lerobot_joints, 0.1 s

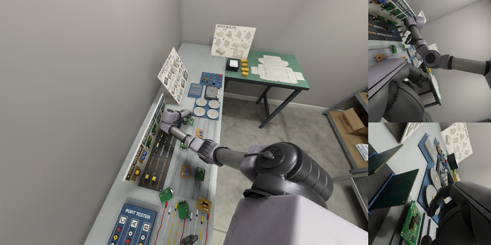R joints 24 12 58 -39 -96 66, 449 -505 45, -46 -17 -87, 17 -98 10, 18, tips 16 24 109, 23 70 110, 5 43 74, -11 40 66, -27 38 59. L joints -52 23 141 109 -74 12, 66 54 235, -60 -77 22, -75 64 19, 96, tips 15 12 123, 26 -105 124, 5 -106 125, -16 -106 122, -40 -102 103. Torso joints 563. Base. Head -57 57. Camera 198 -58 805, 29 -46 -84, -84 -54 0
{"right_j1.pos": 24.2, "right_j2.pos": 11.5, "right_j3.pos": 58.1, "right_j4.pos": -38.5, "right_j5.pos": -96.1, "right_j6.pos": 65.9, "right_grip.pos": 18, "right_thumb_x.pos": 15.6, "right_thumb_y.pos": 23.6, "right_thumb_z.pos": 108.6, "right_index_x.pos": 22.9, "right_index_y.pos": 69.6, "right_index_z.pos": 110.1, "right_middle_x.pos": 5.0, "right_middle_y.pos": 43.2, "right_middle_z.pos": 74.3, "right_ring_x.pos": -11.3, "right_ring_y.pos": 40.4, "right_ring_z.pos": 65.7, "right_little_x.pos": -27.1, "right_little_y.pos": 37.9, "right_little_z.pos": 59.2, "left_j1.pos": -51.6, "left_j2.pos": 23.2, "left_j3.pos": 140.5, "left_j4.pos": 108.8, "left_j5.pos": -74.4, "left_j6.pos": 12.1, "left_grip.pos": 100, "left_thumb_x.pos": 15.1, "left_thumb_y.pos": 12.0, "left_thumb_z.pos": 123.1, "left_index_x.pos": 25.9, "left_index_y.pos": -105.4, "left_index_z.pos": 124.4, "left_middle_x.pos": 5.0, "left_middle_y.pos": -106.2, "left_middle_z.pos": 125.3, "left_ring_x.pos": -16.1, "left_ring_y.pos": -106.4, "left_ring_z.pos": 121.7, "left_little_x.pos": -39.7, "left_little_y.pos": -102.0, "left_little_z.pos": 103.2, "t1.pos": 563.0, "forward.pos": 0.0, "left.pos": 0.0, "turn_left.pos": 0.0, "pan.pos": -57.3, "tilt.pos": 57.2}

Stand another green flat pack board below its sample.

{"right_j1.pos": 25.5, "right_j2.pos": 12.3, "right_j3.pos": 51.8, "right_j4.pos": -38.2, "right_j5.pos": -92.2, "right_j6.pos": 68.3, "right_grip.pos": 19, "right_thumb_x.pos": 15.7, "right_thumb_y.pos": 22.8, "right_thumb_z.pos": 108.5, "right_index_x.pos": 23.3, "right_index_y.pos": 70.1, "right_index_z.pos": 110.1, "right_middle_x.pos": 5.0, "right_middle_y.pos": 43.2, "right_middle_z.pos": 74.4, "right_ring_x.pos": -11.6, "right_ring_y.pos": 40.8, "right_ring_z.pos": 65.4, "right_little_x.pos": -27.2, "right_little_y.pos": 38.0, "right_little_z.pos": 58.6, "left_j1.pos": -51.5, "left_j2.pos": 23.4, "left_j3.pos": 140.5, "left_j4.pos": 108.9, "left_j5.pos": -74.2, "left_j6.pos": 12.0, "left_grip.pos": 100, "left_thumb_x.pos": 15.0, "left_thumb_y.pos": 11.9, "left_thumb_z.pos": 123.1, "left_index_x.pos": 25.9, "left_index_y.pos": -105.4, "left_index_z.pos": 124.4, "left_middle_x.pos": 5.0, "left_middle_y.pos": -106.2, "left_middle_z.pos": 125.3, "left_ring_x.pos": -16.1, "left_ring_y.pos": -106.4, "left_ring_z.pos": 121.7, "left_little_x.pos": -39.7, "left_little_y.pos": -102.0, "left_little_z.pos": 103.2, "t1.pos": 563.0, "forward.pos": -0.1, "left.pos": 0.1, "turn_left.pos": 0.0, "pan.pos": -57.2, "tilt.pos": 57.2}
